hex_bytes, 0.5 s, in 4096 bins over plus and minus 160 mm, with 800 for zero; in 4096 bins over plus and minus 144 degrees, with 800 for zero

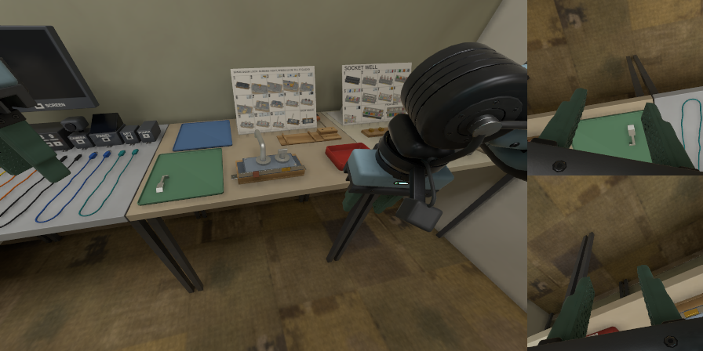R 185 254 213, 4 98 21, -99 2 10, 45. L -291 136 176, 1 100 1, -98 1 22, 56. Base. Camera 419, 0 65 76, 100 0 0

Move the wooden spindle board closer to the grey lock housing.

49B686BF381D76186F97B8C18A87177FD7FC82E7CB800800800
